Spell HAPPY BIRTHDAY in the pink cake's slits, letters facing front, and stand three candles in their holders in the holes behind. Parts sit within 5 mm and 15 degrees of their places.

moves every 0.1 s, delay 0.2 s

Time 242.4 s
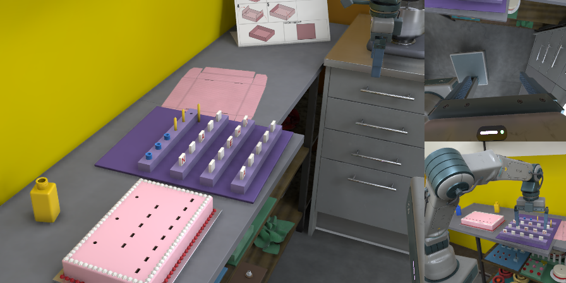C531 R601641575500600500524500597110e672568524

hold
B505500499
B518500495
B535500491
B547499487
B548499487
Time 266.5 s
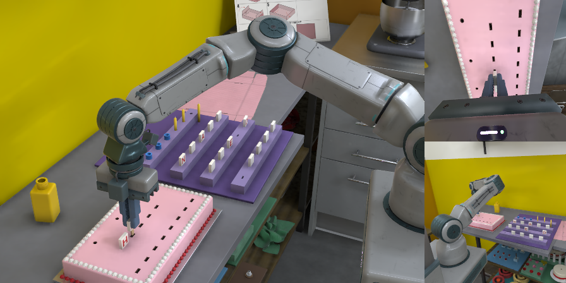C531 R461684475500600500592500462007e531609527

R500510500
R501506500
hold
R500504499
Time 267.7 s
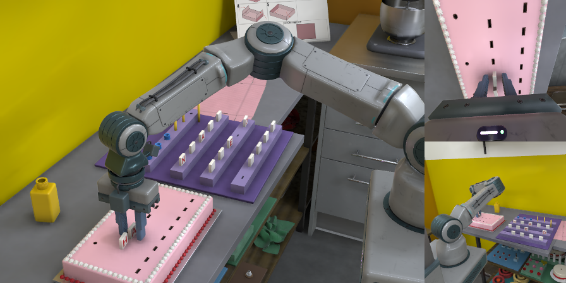C531 R462690474500600500592500462030e530612527

R501479503e504492502
R503471509e508488506
R509474528e517486518
R515484545e526488530
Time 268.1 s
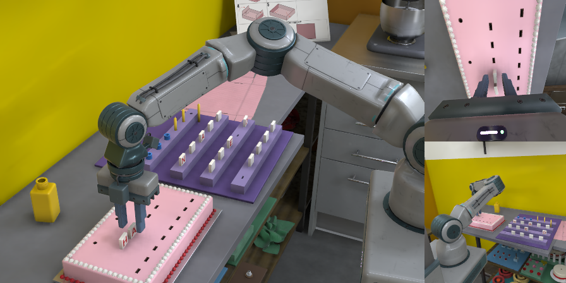C531 R462684475500600500592500462030e531610527

R519494556e531493536
R520499557e532496535
R519502557e532498532
R519502557e531499529
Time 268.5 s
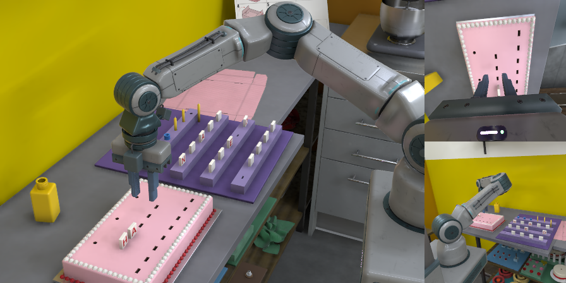C531 R468678494500600500592500461030e541605538

R519502556e531500527
R519502556e531501525
R519502557e532502523
R519502557e531504521
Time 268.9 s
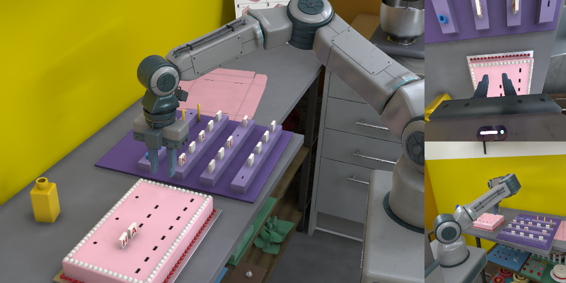C531 R475679517500600500592500462030e554604550

R519502557500499500500
R519502556
R520502556
R520502557
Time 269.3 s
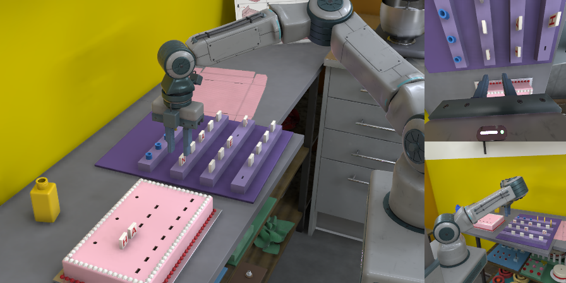C531 R483680541500600499593500462030e567606559

R519502557e522508512
R519502557
R519503556e515501506
R519503555e512497503
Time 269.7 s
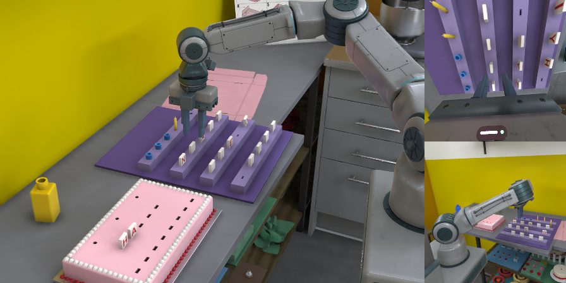C531 R491681564500600499593500462030e577608565

R516503549e508503504
R514505541
R510507529
R506507519
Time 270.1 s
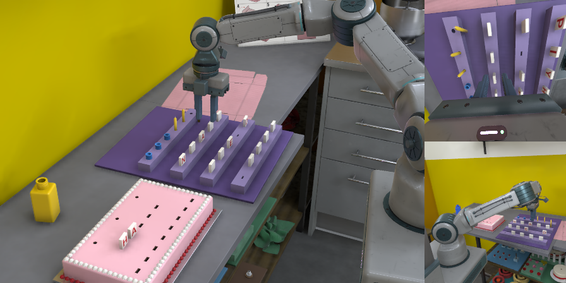C531 R498682586500600499593500462030e583609567

R503506510
R501504504
hold
hold
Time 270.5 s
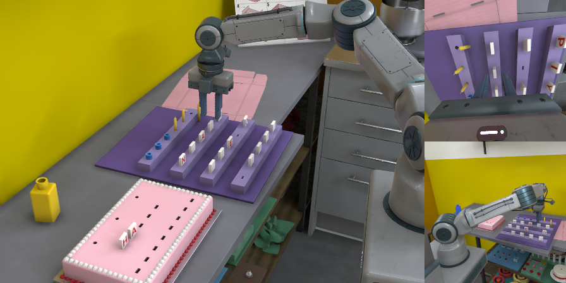C531 R500684593500600499593500462030e584612569

hold
R499504500
R499509499e496499499
R499514499e494497498
R500514499
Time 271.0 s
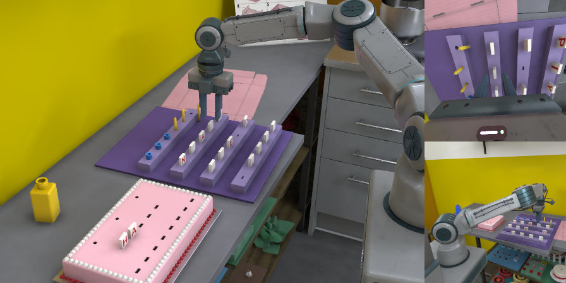C531 R500685593500600500593500462030e584612569

R500514500
R500512500
R500506500
R500502499
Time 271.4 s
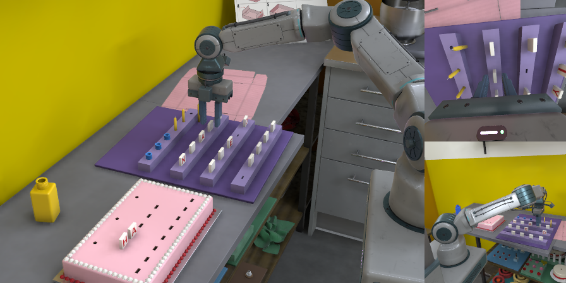C531 R500691593500600500593500462030e583612568

hold
R500501500
hold
hold
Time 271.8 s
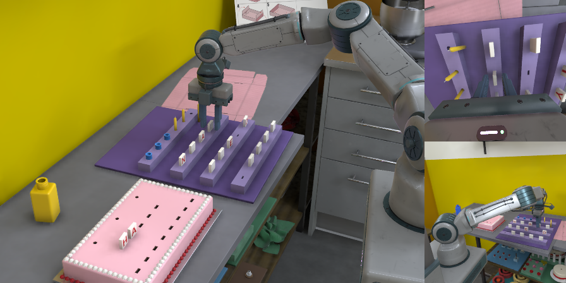C531 R500693592500600500593500462030e583613569

R500499500500500499477
hold
hold
R500500500500500500497
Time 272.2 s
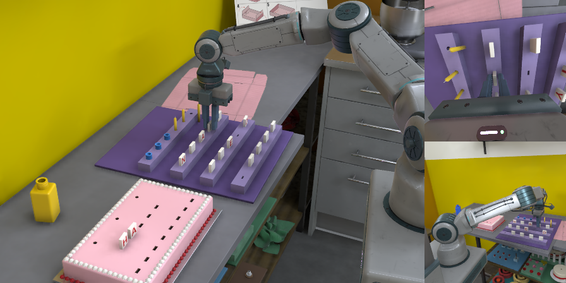C531 R500693593500600500593500462007e582613569

hold
hold
R500499500
R500495500
R500489500
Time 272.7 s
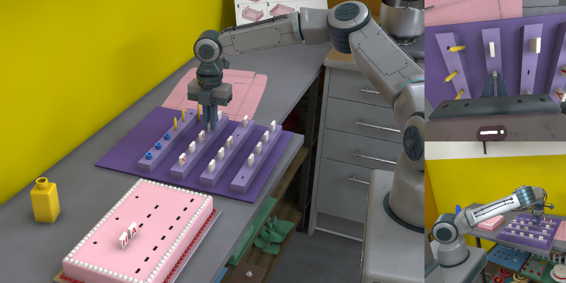C531 R500693592500600500593499462007e582613568

R500479500500499501500
R500470499500496501500
R499468497500484500500
R497472494500471499500
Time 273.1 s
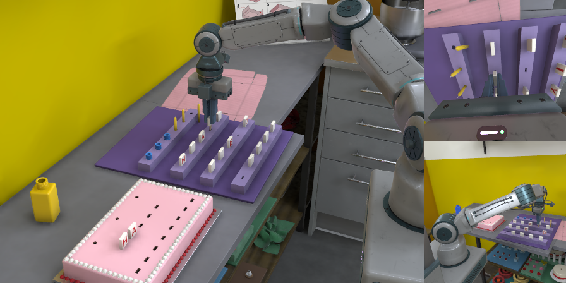C531 R500687593500600500593500463007e582611568

R496477491500463500500
R496479488500462500500
R495482486500462500500
R494486485500463500500
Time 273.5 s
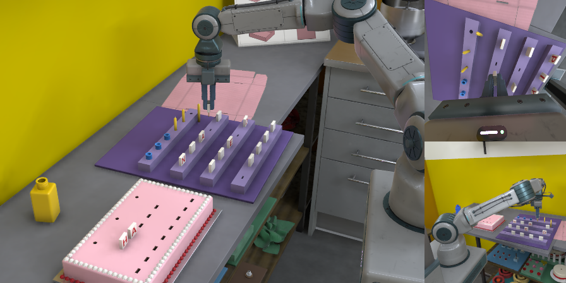C531 R499676590500600500600500504007e583607567

R493490484500463500500
R494491483500463500500
R493493482499462500500
R493495483499462500500e496506501
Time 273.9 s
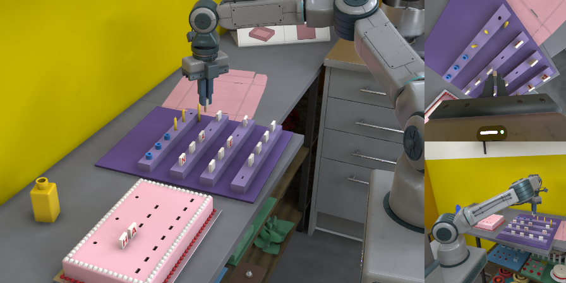C531 R496670583500600500584500554007e583605566

R493496482500463500500e496506501
R493497482500463500500e495505500
R493497481500463500500e495505500
R493499481500462500500e494502499
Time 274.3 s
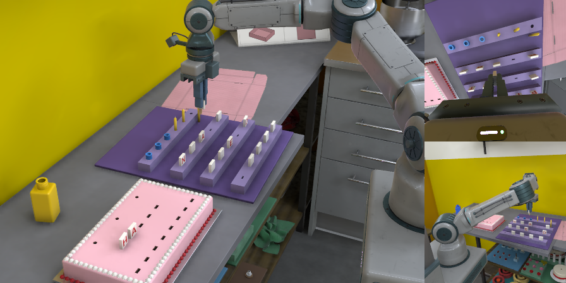C531 R493668576500600500545500589007e582606566

R493499481500462500500e493492495
R492498480500463500500
R492499479500463500500
R491500478500463500500
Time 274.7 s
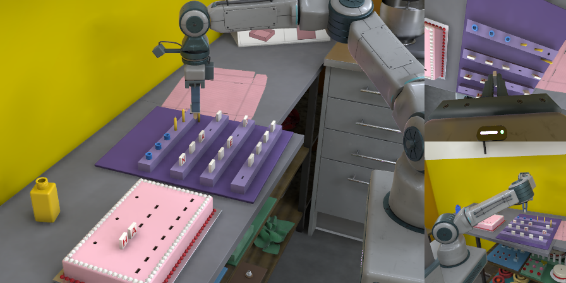C531 R491667568500600500493500600007e579606565

R492500480500467500500
R493501481500473500500e492500497
R495503485500483500500e494494495
R496505488500491500500e494493495
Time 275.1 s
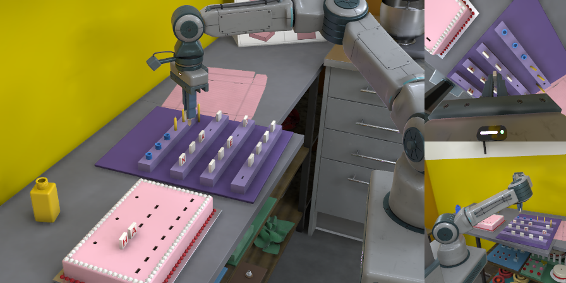C531 R487667560500600500447500584007e576607564

R497504492500496500500e496496497
R499503497
hold
hold
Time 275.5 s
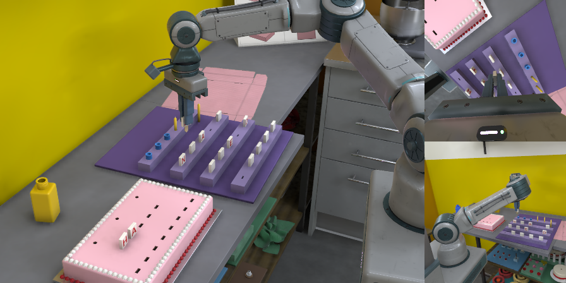C531 R486669555500600500436500577007e574605562

hold
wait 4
B500500504
B500500515
B500500533
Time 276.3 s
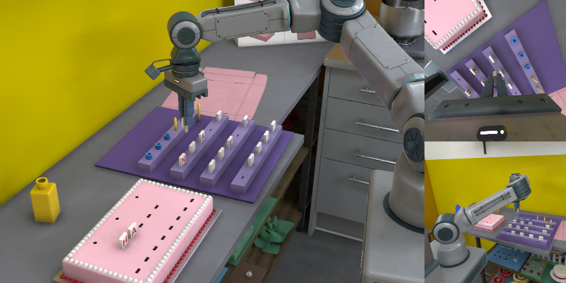C531 R486669555500600500436500577007e574605563

B500500551
R499500498 B500500564
B500500571
B500500574
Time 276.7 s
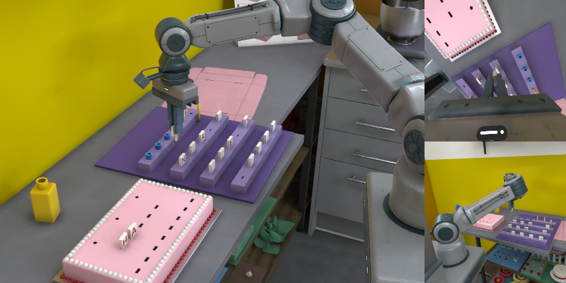C531 R479669541500600500429500570007e567605559

R500499499 B500500572
B500500565
R500500500 B500500554
B500500539
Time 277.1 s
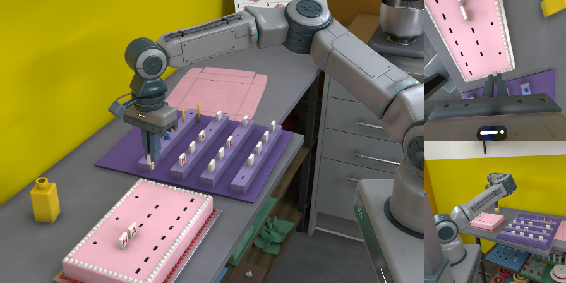C531 R468669510500600500416500554007e552605545

R500500502 B499500522
hold
R501499502
hold
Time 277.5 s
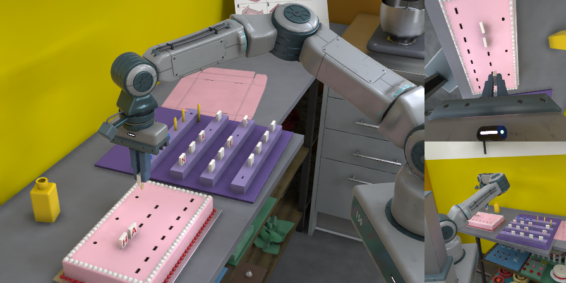C531 R466669494500600500411500546007e544605536

R500500500
hold
hold
hold
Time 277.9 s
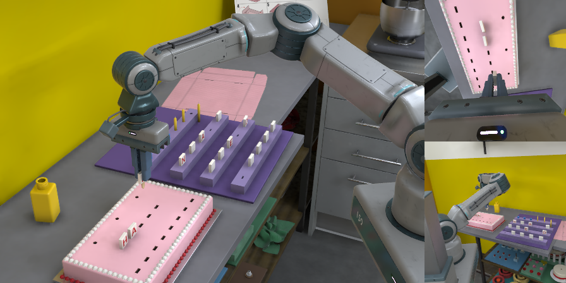C531 R466669495500600500411500546007e544605536

R500501495500499500500
R499502490
R498504484500497500500
R498505480500496500500
R498505479500496500500
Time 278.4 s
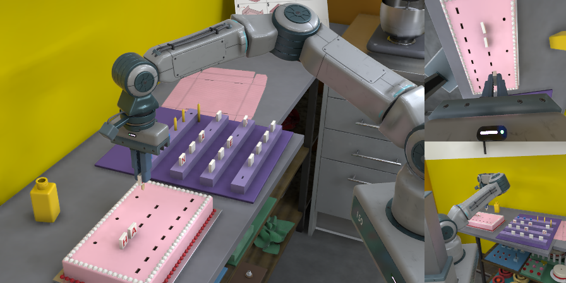C531 R466669493500600500411500545007e543605535

R498504482500497500500
R499503486500497500500
R499503491
R500502494
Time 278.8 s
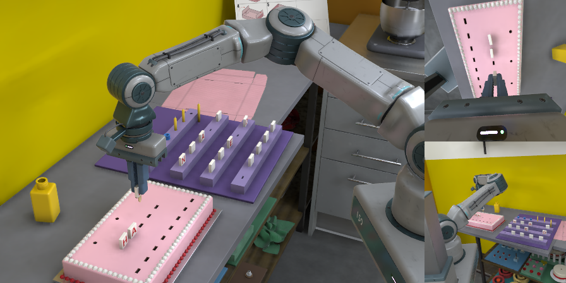C531 R465671485500600500409500540007e540606532

hold
hold
R500499500
hold
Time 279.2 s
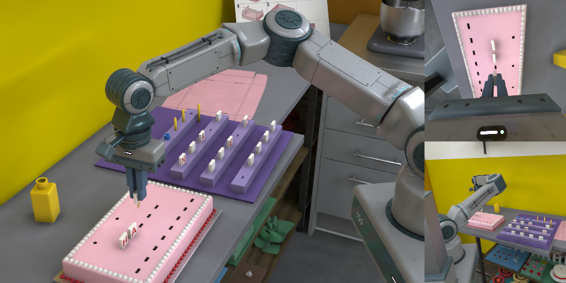C531 R465672482500600500408500539007e539606531

hold
R500510502
R501520503e499504501
R501526503e499501499
R500523500e498501498
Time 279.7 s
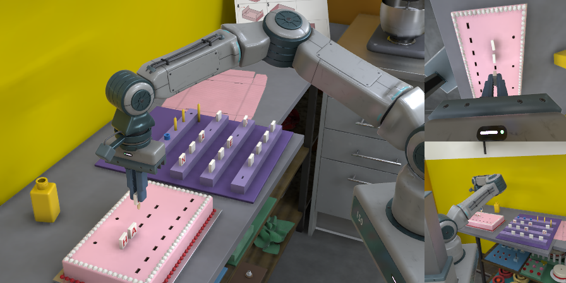C531 R465675483500600500408500539007e539606531

R500519500
R500516500
R501515500
R500514499500499500500e498501498
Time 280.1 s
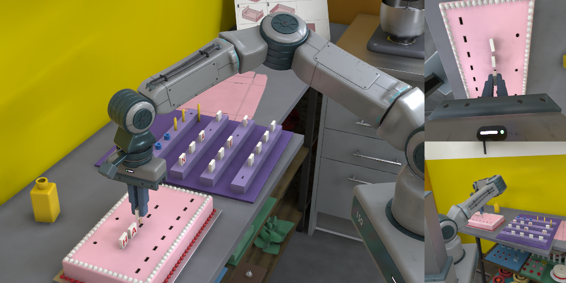C531 R465684483500600500408500539007e538608530

R500512500e498497496
R500509500e499496496
R500506500e499499498
Re499500499
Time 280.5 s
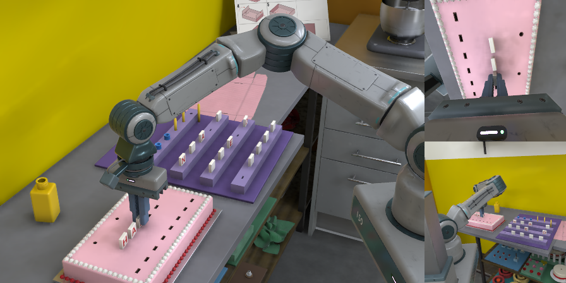C531 R465689483500600500408500538007e537609530

hold
hold
R500502500500500500523
hold
hold
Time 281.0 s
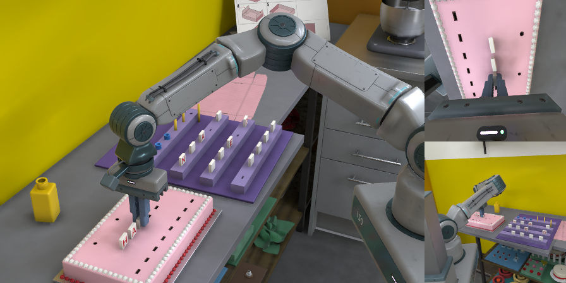C531 R465689483500600500408500538007e537608529

hold
hold
R500495500
R500489500
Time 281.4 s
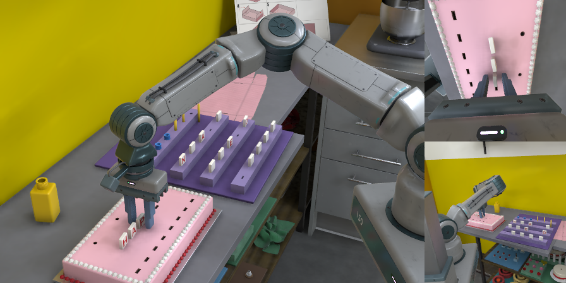C531 R465690483500600500408500538030e537608529

R502478502
R505471507
R516474522
R527484538
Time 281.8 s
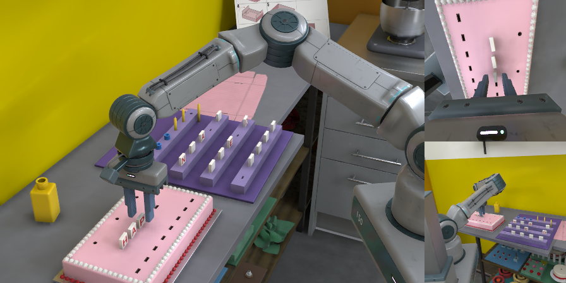C531 R465684484500600500408500538030e538606529

R533493547
R534498548
R535501547
R535501547
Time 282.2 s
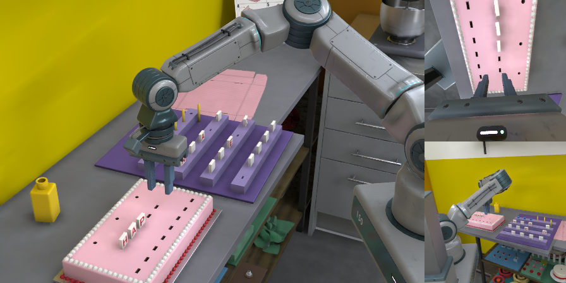C531 R476678499500600500408500538030e550599538

R535501547
R534502547
R534502548
R534502548
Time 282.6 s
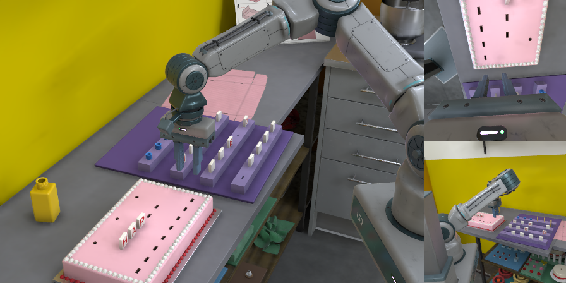C531 R490679519500600500408500538030e567596549

R535501547
R535501547
R534501547e542506512
R534502548e540509511
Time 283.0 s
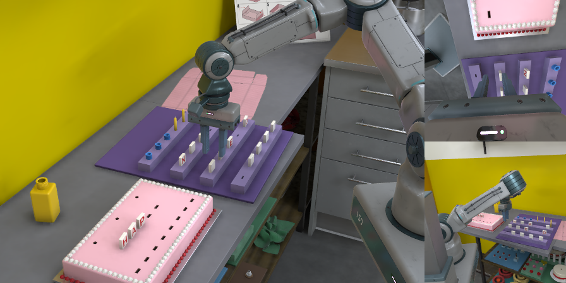C531 R504679538500600500408500538030e585595556

R534502548e538507508
R535502548500499500500e536504505
R535502547
R535502547
